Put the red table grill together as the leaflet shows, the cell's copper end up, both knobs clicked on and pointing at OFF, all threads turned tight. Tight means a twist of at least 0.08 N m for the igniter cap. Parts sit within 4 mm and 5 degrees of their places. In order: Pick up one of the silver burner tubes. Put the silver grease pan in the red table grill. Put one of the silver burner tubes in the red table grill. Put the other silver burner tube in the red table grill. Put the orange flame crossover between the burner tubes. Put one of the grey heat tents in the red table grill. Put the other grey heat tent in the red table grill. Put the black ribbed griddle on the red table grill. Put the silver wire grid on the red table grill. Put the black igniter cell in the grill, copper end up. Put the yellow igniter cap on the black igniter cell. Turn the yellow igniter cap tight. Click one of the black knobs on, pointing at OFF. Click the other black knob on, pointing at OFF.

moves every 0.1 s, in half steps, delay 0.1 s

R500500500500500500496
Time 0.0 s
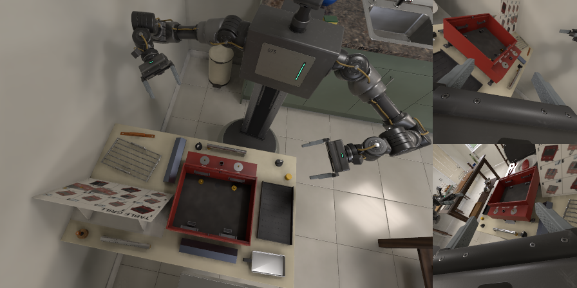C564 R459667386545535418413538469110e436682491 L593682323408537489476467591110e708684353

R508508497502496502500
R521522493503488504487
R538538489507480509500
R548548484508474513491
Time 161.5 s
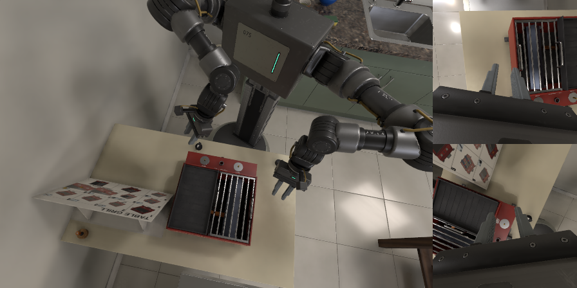C564 R477680347460591485465500594037e470587402 L557690292475587456413500550025e622608301

R500498502 B500500418
B500500420
B500500423
B500500427
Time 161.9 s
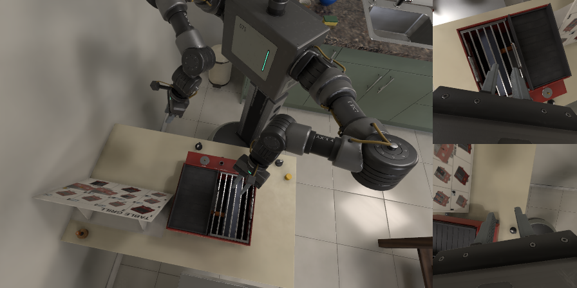C564 R456680371458591495488500599037e463587426 L521690299466587464427500569025e586608292

B500500434
B500500441
B500500449
B500500459
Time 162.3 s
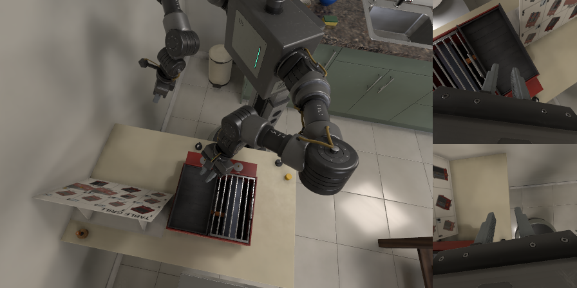C564 R443680394458591503507500600037e461587445 L494690310460587471442500581025e559607291

R502500498 L504500499 B500500469
B500500480
R502500496
L504500497500498500500 B505500502
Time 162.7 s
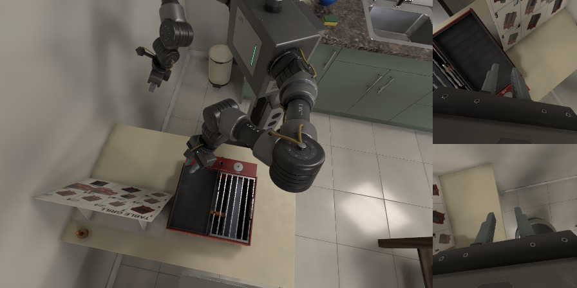C564 R440680404458591506515500599037e461587451 L483690317457587474448500586025e549608292

B515500514
L498500498 B528501526
R493504493 L493504495 B540501538
B550502546
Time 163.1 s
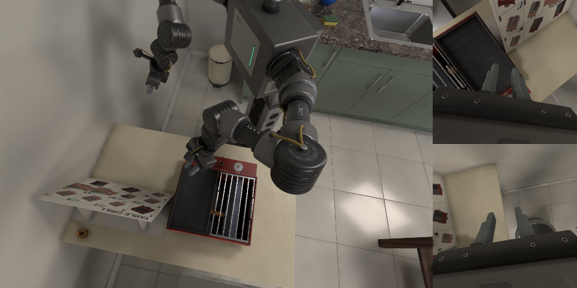C564 R436680395457590504510501600037e451587440 L484689310459586471443500582025e550607287

B557503553
R500502496 L500502496 B562503557
B564503558
B564504559
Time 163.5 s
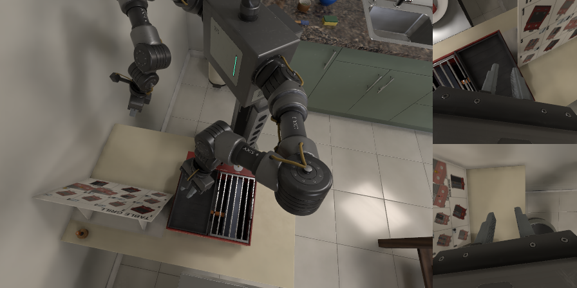C564 R423680363458591498494500600037e431587410 L484690287464587465431500573025e553608275

B562504558
B556503551
B548502543
B539502535
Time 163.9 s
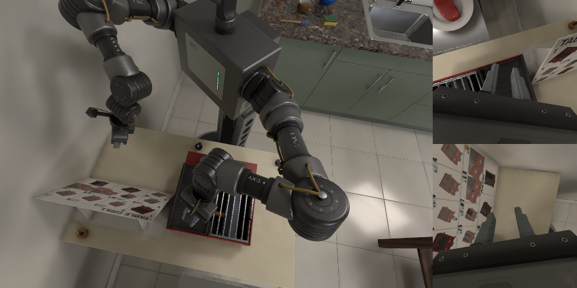C564 R415681329459591491478500598037e417587378 L488691264470587460420500560025e559608265

R503496506 L503496506 B527501524
B514501512
R501496510 L499496508 B504500506
B500500510
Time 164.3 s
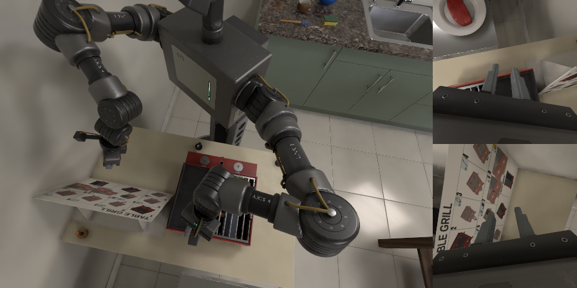C564 R414681316459591489472500596037e413587369 L490691255473587458417500555025e560608261

B499500521
R502500498 L504500499 B499500532
R505500493 B500500541
B500500549
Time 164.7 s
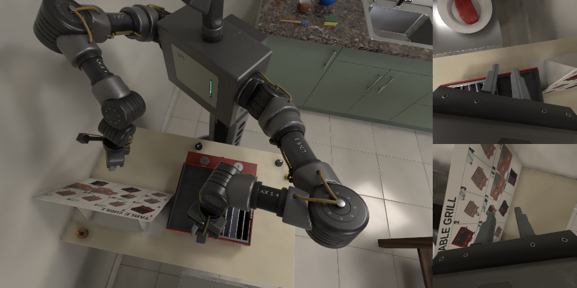C564 R420680311460591485466500594037e416587361 L500690256476587456413501550025e572608266

B500500557
L501498504 B500500565
R501498504 B500500570
R502500500500498500500 B500500574
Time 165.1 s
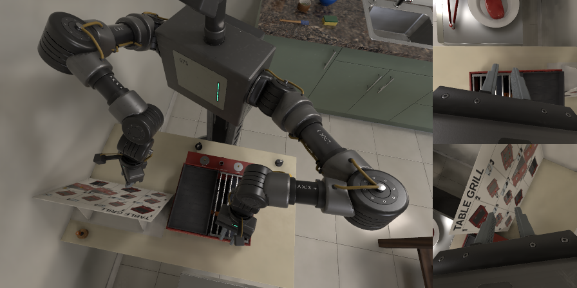C564 R438680297463591479450500587037e427587344 L527690256483587453406500534025e597608280

B500501578
L502500500 B500501581
B500501583
B500501583
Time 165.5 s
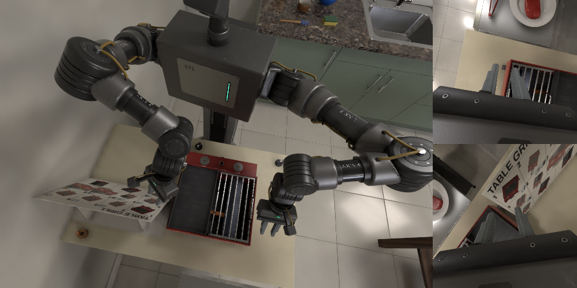C564 R466681282469591471431500572037e444587327 L562690264495587450401500511025e625608303

B499501582
B499501581
B500501576
B500501572
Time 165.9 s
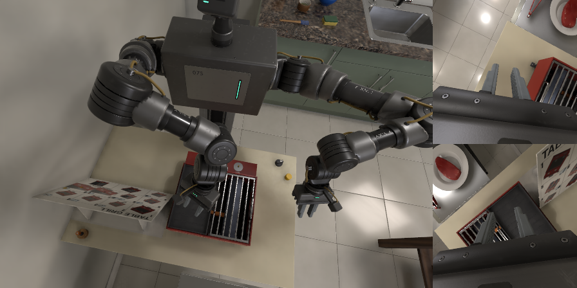C564 R498680276477591464416500554037e465587313 L595690281506587450401500487025e646608333

B500501565
B500501558
B499501550
L496498498 B499501542
